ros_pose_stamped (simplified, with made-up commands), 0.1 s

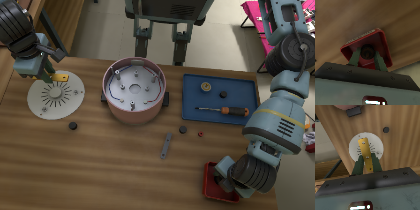R 411 -343 177, 0 0 -100, 100 2 0, 23. L 657 226 35, 0 0 -100, 69 72 0, 39. Base. Camera 718 -31 730, -40 4 -92, -7 100 7
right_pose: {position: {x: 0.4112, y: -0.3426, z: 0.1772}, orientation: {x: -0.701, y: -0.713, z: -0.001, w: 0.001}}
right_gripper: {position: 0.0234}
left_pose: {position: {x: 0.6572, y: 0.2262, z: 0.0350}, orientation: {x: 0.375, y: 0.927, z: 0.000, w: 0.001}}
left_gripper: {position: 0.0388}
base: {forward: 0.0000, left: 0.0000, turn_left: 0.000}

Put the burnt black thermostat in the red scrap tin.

right_pose: {position: {x: 0.4111, y: -0.3426, z: 0.1772}, orientation: {x: -0.701, y: -0.713, z: -0.001, w: 0.001}}
right_gripper: {position: 0.0175}
left_pose: {position: {x: 0.6572, y: 0.2261, z: 0.0278}, orientation: {x: 0.375, y: 0.927, z: 0.000, w: 0.001}}
left_gripper: {position: 0.0328}
base: {forward: 0.0000, left: -0.0002, turn_left: 0.000}
